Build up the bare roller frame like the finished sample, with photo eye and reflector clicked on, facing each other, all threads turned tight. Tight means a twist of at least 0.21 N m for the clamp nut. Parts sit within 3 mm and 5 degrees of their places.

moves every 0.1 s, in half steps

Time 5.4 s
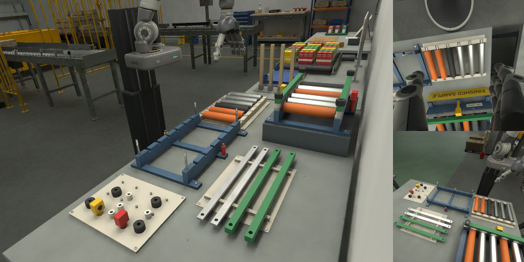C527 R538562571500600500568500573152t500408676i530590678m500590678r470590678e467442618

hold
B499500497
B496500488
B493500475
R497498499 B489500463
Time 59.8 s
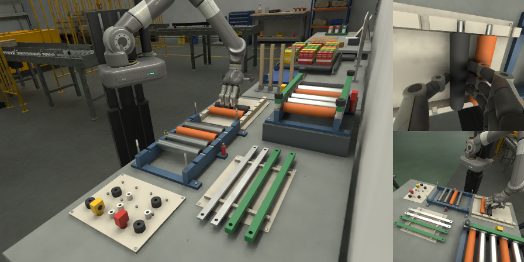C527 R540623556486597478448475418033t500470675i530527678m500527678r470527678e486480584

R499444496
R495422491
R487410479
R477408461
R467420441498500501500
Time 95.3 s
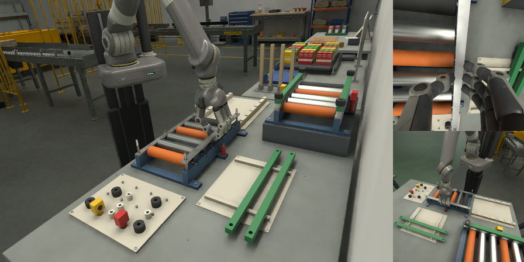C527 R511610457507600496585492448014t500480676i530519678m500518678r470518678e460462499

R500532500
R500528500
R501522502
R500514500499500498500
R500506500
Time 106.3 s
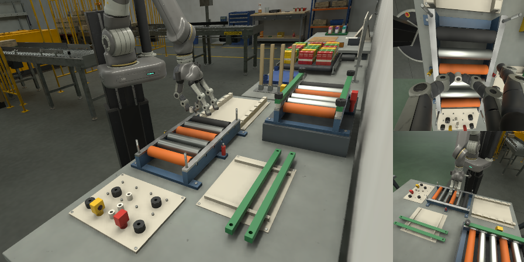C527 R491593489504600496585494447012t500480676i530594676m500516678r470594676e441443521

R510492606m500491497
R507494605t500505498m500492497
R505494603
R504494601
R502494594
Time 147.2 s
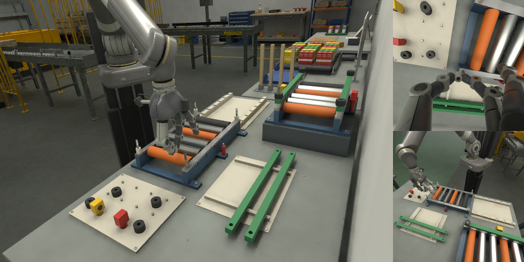C527 R481594414502600505540495592012t500481676i530595676m500516677r470598675e425470473

R539478517t500506498
R519488507m500491497
Rr500499500
hold
Rt500505498m500491497
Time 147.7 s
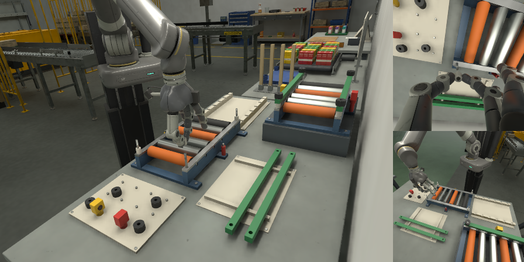C527 R486590416502600505540495592012t500481676i530594676m500516678r470594676e428469475

R500504500m500492497
R500520500500498500500
R500538500
R500540500
R500534500
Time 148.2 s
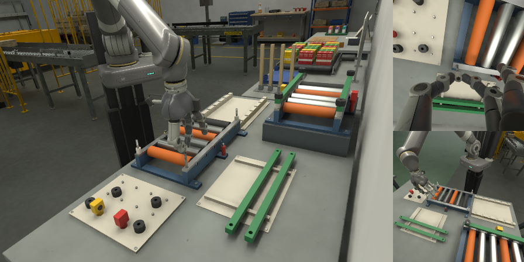C527 R486597416502600505539494592012t500481676i530594676m500516678r470594676e429473472

R500536500
R500542500
R499548498
R499546498
R500536500
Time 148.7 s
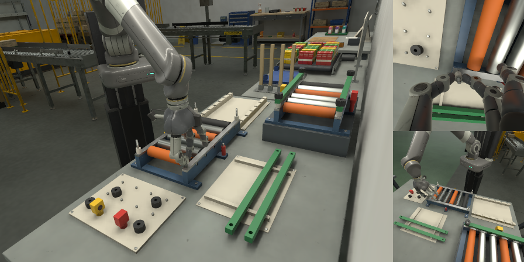C527 R486609416502600505539494592012t500481675i530594676m500516678r470594676e431479468

R500524500
hold
R498502501
hold
R500500500
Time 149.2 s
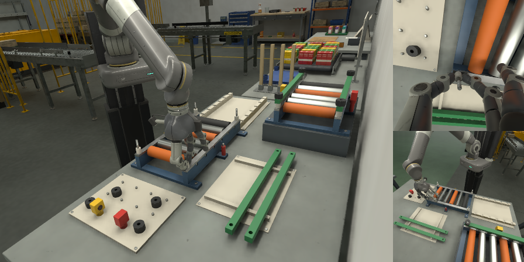C527 R486612416502600505539495592012t500481675i530594676m500516678r470594676e431480467

Rt500504499m500493498
Rt500501499m500498499
Rt500499500m500501500
Rt500498500m500502500
Rt500497500m500503500
Rt500495500m500504500
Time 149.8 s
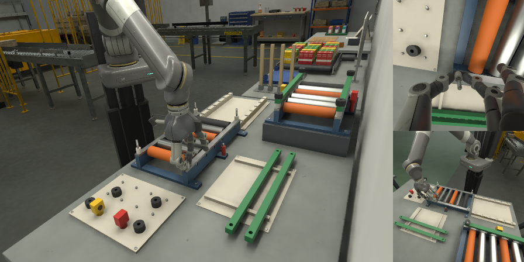C527 R486612416502600505539495592017t500478676i530594676m500519678r470594676e431480467

Rt500496500i500502499m500504500r500502499
Ri500515492r500515492
Ri500520489m500502500r500520489
Rt500499500i500520488
R500496500i500517488m500501500r500515490
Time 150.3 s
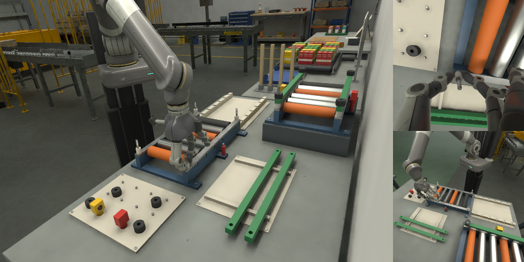C527 R486612416502600505539495592024t500475676i530614665m500523678r470613666e431480467

R500480500i500512491r500512491
R504464499r500510492
R524466497500506500500i500504497
R550478491500514500500
R569492487499538503500
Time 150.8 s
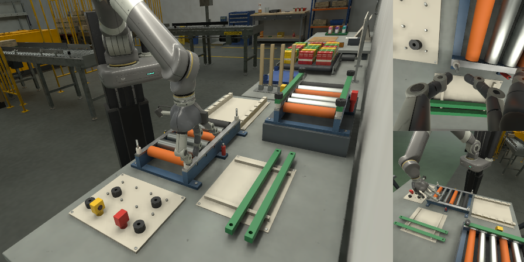C527 R493605414502600504547495588025t500474676i530624658m500523678r470624657e434479469

R575502485499562503500i500501499
R573506486498574501500
R569506485498576501500
R567506485498576501500
R567506487497576499500i500502498
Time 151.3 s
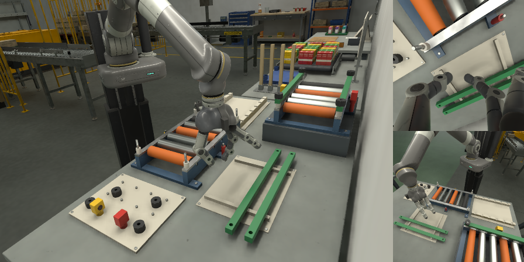C527 R511606410503600502590497543025t500474676i530623658m500523678r470624657e451486470

R567508487497574499500
R567512485497574499500
R567514485497576499500
R567516485497574497500
R567524487499566496500
